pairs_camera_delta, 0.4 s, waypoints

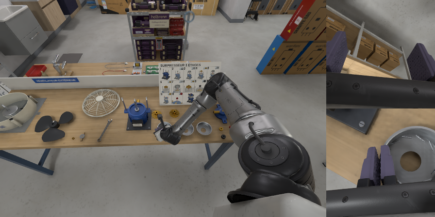R -30 140 868, -42 -1 91, 80 -48 37, 6. L -462 173 142, 0 59 81, 88 -38 28, 94. Base. Head -62 52. Camera 807, 0 -61 -79

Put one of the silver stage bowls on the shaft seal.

R: position x=-2 y=-7 z=-7 rotation rx=+0.0 ry=+0.1 rz=+0.0 grip=-6 | base forward=+0 left=+0 turn_left=+0.0
